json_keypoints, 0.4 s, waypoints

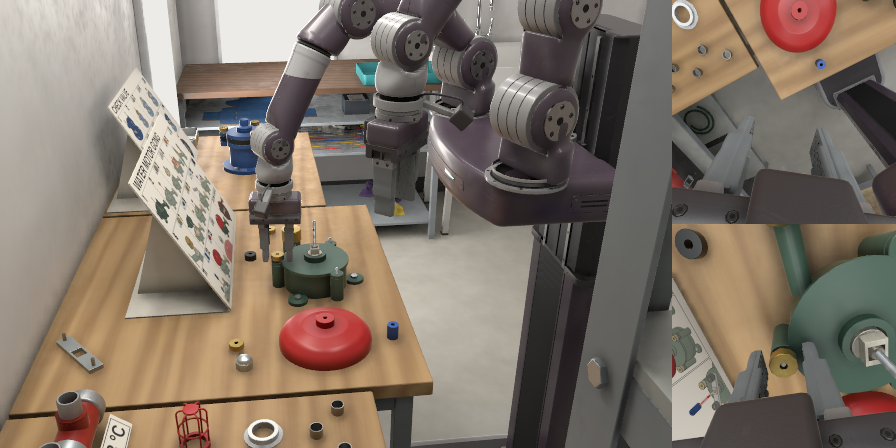R 460 -8 930, 0 0 -100, -100 10 0, 35. L 291 279 1160, 1 -1 -100, -62 -78 0, 54. Base. Camera 472 1157 1545, -10 -90 -43, -99 11 -1
{"right": {"points": [460.2, -8.8, 1050.4, 487.3, -11.0, 930.4, 432.8, -5.6, 930.5]}, "left": {"points": [290.5, 279.8, 1279.9, 268.2, 249.5, 1160.1, 314.1, 307.7, 1159.8]}, "base": [0.0, 0.0, 0.000]}

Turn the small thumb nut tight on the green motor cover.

{"right": {"points": [459.5, -9.0, 1050.7, 478.4, 11.4, 930.9, 441.1, -28.6, 930.6]}, "left": {"points": [290.8, 280.5, 1279.8, 268.2, 249.8, 1160.2, 314.1, 307.9, 1159.5]}, "base": [0.4, -0.1, 0.000]}
